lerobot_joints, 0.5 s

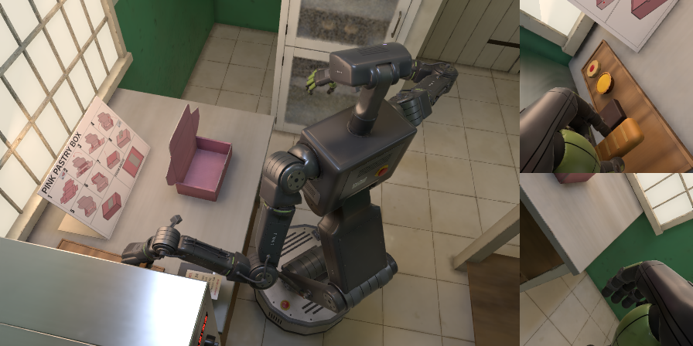R joints 46 73 -52 126 71 -53 -15, 421 -240 973, 24 -13 -96, 50 86 1, 60, tips 15 9 124, 21 84 125, 4 84 125, -13 85 122, -27 87 109. L joints -27 23 70 112 31 -80 -14, 144 660 891, -16 19 -97, -76 -65 0, 15, tips 15 -26 125, 15 -67 126, 6 -44 67, -10 -40 60, -21 -40 54. Torso joints 457. Base. Camera -402 626 2075, 46 -33 -83, -53 -84 4
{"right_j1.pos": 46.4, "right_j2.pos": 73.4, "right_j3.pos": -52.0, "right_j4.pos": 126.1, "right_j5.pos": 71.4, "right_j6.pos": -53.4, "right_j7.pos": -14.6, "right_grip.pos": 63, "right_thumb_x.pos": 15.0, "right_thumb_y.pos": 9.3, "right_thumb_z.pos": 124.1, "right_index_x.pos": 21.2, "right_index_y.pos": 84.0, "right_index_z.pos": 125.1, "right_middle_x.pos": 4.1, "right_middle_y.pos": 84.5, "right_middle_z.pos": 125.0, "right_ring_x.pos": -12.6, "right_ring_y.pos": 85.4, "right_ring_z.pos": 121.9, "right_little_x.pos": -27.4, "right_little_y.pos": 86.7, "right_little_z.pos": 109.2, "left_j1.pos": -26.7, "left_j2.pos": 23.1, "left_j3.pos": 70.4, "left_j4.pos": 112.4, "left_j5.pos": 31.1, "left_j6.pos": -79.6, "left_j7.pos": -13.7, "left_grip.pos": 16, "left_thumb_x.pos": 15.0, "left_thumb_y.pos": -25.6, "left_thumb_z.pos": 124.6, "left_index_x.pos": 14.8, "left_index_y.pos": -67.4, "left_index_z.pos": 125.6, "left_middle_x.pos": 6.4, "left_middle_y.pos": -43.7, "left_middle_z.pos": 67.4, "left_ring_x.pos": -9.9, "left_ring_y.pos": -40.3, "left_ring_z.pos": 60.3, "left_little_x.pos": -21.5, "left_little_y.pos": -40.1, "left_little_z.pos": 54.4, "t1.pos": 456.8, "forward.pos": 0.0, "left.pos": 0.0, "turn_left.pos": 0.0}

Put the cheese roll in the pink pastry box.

{"right_j1.pos": 46.4, "right_j2.pos": 73.4, "right_j3.pos": -52.0, "right_j4.pos": 126.1, "right_j5.pos": 71.4, "right_j6.pos": -53.4, "right_j7.pos": -14.6, "right_grip.pos": 63, "right_thumb_x.pos": 15.2, "right_thumb_y.pos": 8.9, "right_thumb_z.pos": 124.1, "right_index_x.pos": 21.2, "right_index_y.pos": 84.3, "right_index_z.pos": 125.1, "right_middle_x.pos": 4.0, "right_middle_y.pos": 84.8, "right_middle_z.pos": 124.9, "right_ring_x.pos": -12.7, "right_ring_y.pos": 85.2, "right_ring_z.pos": 121.9, "right_little_x.pos": -27.5, "right_little_y.pos": 86.5, "right_little_z.pos": 109.0, "left_j1.pos": -31.2, "left_j2.pos": 20.5, "left_j3.pos": 66.3, "left_j4.pos": 121.9, "left_j5.pos": 43.2, "left_j6.pos": -78.8, "left_j7.pos": -24.9, "left_grip.pos": 0, "left_thumb_x.pos": 15.0, "left_thumb_y.pos": -31.4, "left_thumb_z.pos": 123.7, "left_index_x.pos": 15.3, "left_index_y.pos": -61.9, "left_index_z.pos": 124.5, "left_middle_x.pos": 6.3, "left_middle_y.pos": -43.6, "left_middle_z.pos": 67.2, "left_ring_x.pos": -9.9, "left_ring_y.pos": -40.9, "left_ring_z.pos": 60.0, "left_little_x.pos": -21.5, "left_little_y.pos": -41.2, "left_little_z.pos": 53.3, "t1.pos": 456.8, "forward.pos": 0.1, "left.pos": 0.1, "turn_left.pos": 0.0}
